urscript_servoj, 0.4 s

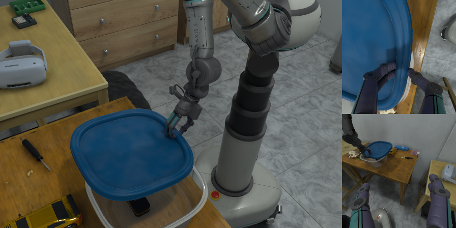R joints 146 65 52 137 -50 -20 69, 278 -61 346, 33 85 -41, 94 -33 6, 83, tips 0 -50 96, 8 49 97, -8 49 97. L joints 140 8 -55 139 -64 31 67, 194 397 157, 27 26 -92, -66 -65 -38, 14, tips 0 17 95, 8 -9 97, -8 -9 97. Torso joints 302. Camera 92 963 760, 14 -71 -69, -97 -23 3
servoj([2.5493, 1.1380, 0.9096, 2.3885, -0.8677, -0.3547, 1.2115]) # right
rq_move(0) # right
set_thumb([0.000, -0.050, 0.096]) # right
set_index([0.008, 0.049, 0.097]) # right
set_middle([-0.008, 0.049, 0.097]) # right
servoj([2.4471, 0.1331, -0.9632, 2.4283, -1.1159, 0.5486, 1.1655]) # left
rq_move(211) # left
set_thumb([0.000, 0.017, 0.095]) # left
set_index([0.008, -0.009, 0.097]) # left
set_middle([-0.008, -0.009, 0.097]) # left
set_torso([0.302])

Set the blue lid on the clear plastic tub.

servoj([2.5485, 1.1389, 0.9100, 2.3880, -0.8672, -0.3556, 1.2103]) # right
servoj([2.3810, 0.3375, -1.1209, 2.3792, -1.1243, 0.6899, 0.9785]) # left
rq_move(255) # left
set_thumb([0.000, -0.003, 0.086]) # left
set_index([0.008, 0.008, 0.088]) # left
set_middle([-0.008, 0.008, 0.088]) # left
